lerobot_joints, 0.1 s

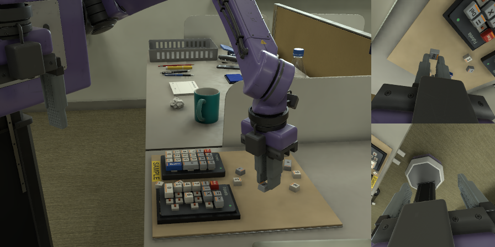R joints 151 47 47 124 -26 -92 85, 387 -175 271, 0 0 -100, 0 -100 0, 94. L joints 116 21 38 84 -44 -68 -44, 573 197 74, 4 12 -99, -96 29 -1, 16. Torso joints 690. Base. Camera 794 -404 466, -52 75 -40, 82 57 -1
{"right_j1.pos": 151.5, "right_j2.pos": 46.6, "right_j3.pos": 47.4, "right_j4.pos": 124.1, "right_j5.pos": -25.8, "right_j6.pos": -92.5, "right_j7.pos": 85.3, "right_grip.pos": 100, "left_j1.pos": 116.2, "left_j2.pos": 21.5, "left_j3.pos": 37.6, "left_j4.pos": 83.8, "left_j5.pos": -44.1, "left_j6.pos": -68.4, "left_j7.pos": -44.3, "left_grip.pos": 17, "t1.pos": 689.8, "forward.pos": 0.0, "left.pos": 0.0, "turn_left.pos": 0.0}

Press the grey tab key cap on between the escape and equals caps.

{"right_j1.pos": 151.6, "right_j2.pos": 46.7, "right_j3.pos": 47.4, "right_j4.pos": 124.1, "right_j5.pos": -25.8, "right_j6.pos": -92.5, "right_j7.pos": 85.3, "right_grip.pos": 100, "left_j1.pos": 122.9, "left_j2.pos": 17.5, "left_j3.pos": 31.7, "left_j4.pos": 93.1, "left_j5.pos": -38.0, "left_j6.pos": -64.2, "left_j7.pos": -14.5, "left_grip.pos": 15, "t1.pos": 689.3, "forward.pos": 0.2, "left.pos": 0.0, "turn_left.pos": 0.0}
